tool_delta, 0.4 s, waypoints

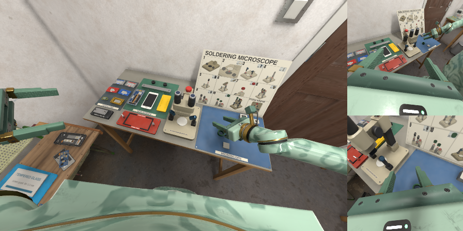R 218 458 282, -39 59 71, 88 0 48, 54. L -305 234 184, 76 38 52, 53 10 -84, 110. Base. Camera 1330, 0 82 57, 100 0 0

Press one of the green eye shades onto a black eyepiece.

R425525486499499500499 L500500500 B500500500
